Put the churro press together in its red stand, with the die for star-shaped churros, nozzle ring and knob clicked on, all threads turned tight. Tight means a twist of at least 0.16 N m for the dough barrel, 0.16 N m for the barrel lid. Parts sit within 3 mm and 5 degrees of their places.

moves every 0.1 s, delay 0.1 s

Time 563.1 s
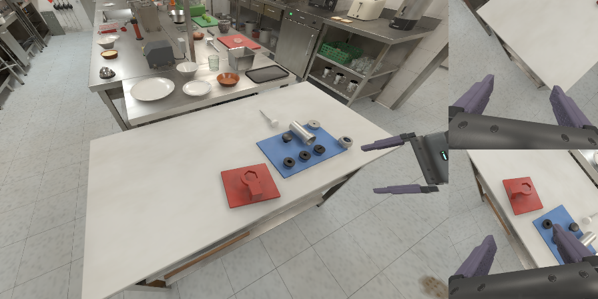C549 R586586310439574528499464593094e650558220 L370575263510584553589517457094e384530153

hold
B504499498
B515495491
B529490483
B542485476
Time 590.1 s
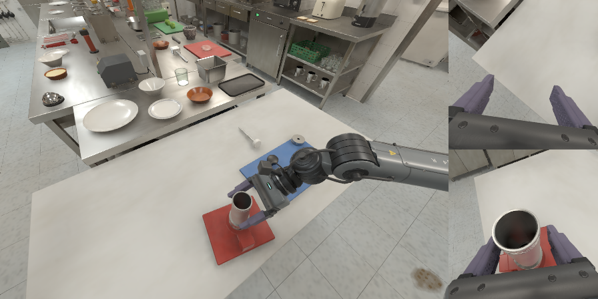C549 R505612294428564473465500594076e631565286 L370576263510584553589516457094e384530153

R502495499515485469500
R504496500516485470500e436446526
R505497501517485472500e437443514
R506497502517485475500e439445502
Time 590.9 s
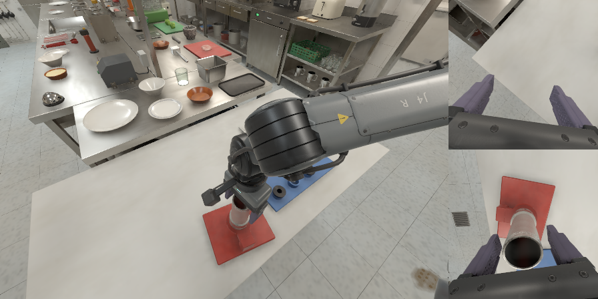C549 R509608295499600499431500573076e582520298 L370575263510584553589516457094e385530153

R500500500501499499500
hold
R500500500
R500500500500500500461
hold
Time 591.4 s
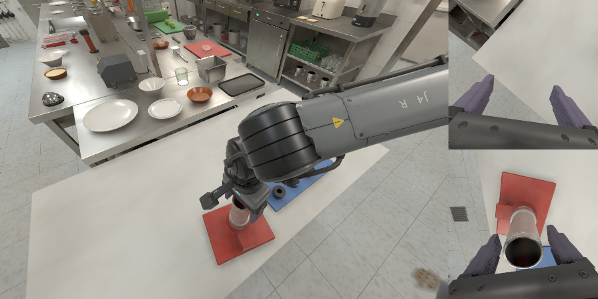C549 R509608295500600500431500572076e581520298 L370575263510584553589516457094e384530153

hold
hold
hold
hold
hold
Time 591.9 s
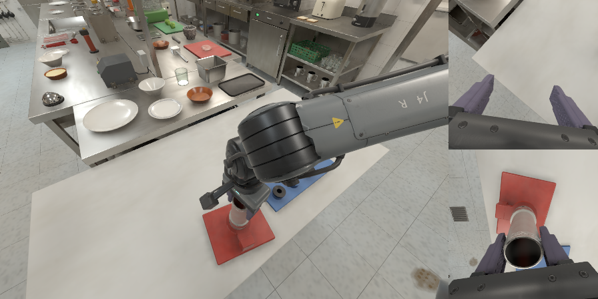C549 R509608295500600500431500572050e581520298 L370575263510584553589516457094e384530153

hold
R500500500500512500500
R500500500500533500500
R500500500500547500500e500500500
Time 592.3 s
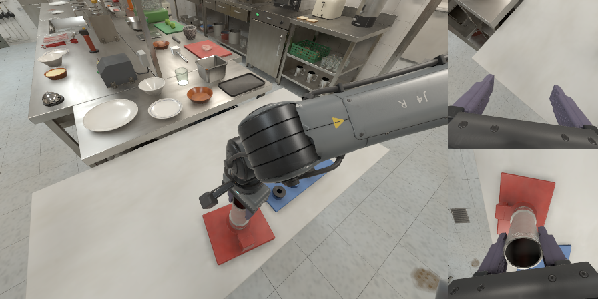C549 R509608295500600500442500581049e581521298 L370575263510584553589516457094e384530153

R500500500500551500500e500494495
R500500500500552500500
R500500500500552500500e500502502
R500500501500551500500
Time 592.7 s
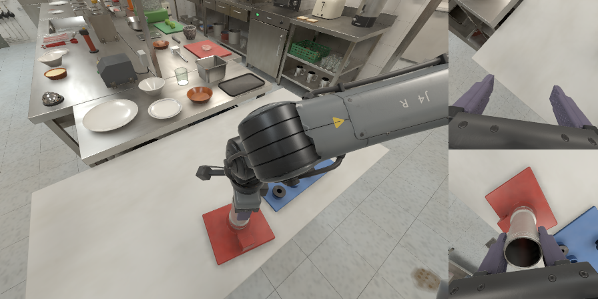C549 R509608295500600500516500599049e581520298 L370575263510584553589516457094e384529153

R500500501500552500500e500503502
R500500501501552500500e500495496
R500500500501552500500e500495496
R500500501501552500500
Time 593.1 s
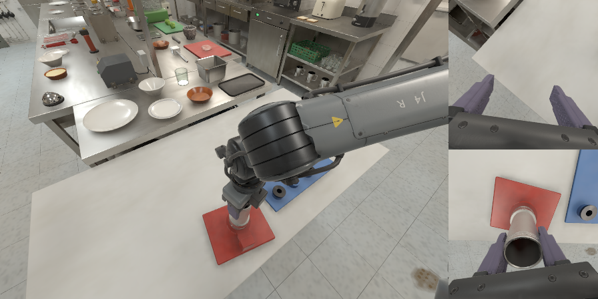C549 R509608295500600499582501558049e581520298 L370575263510584553589516457094e384530153

R500500501500551500500e500503502
R500500501500551500500
R500500501501552499500e499496498
R500500501501552499500e498493495
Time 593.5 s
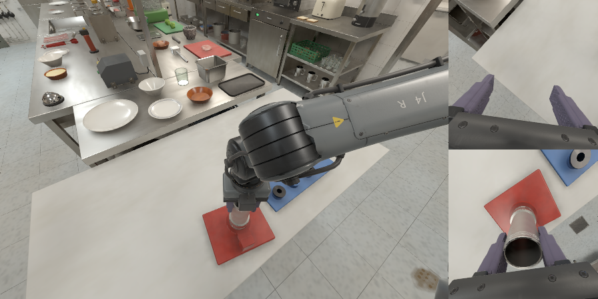C549 R508608295500600499598500483049e581520298 L370575263510584553589516457094e384530153

R501500501501552499500
R501500501501552499500e499503503
R501500501500552500500
R501500501500551499500e499499500
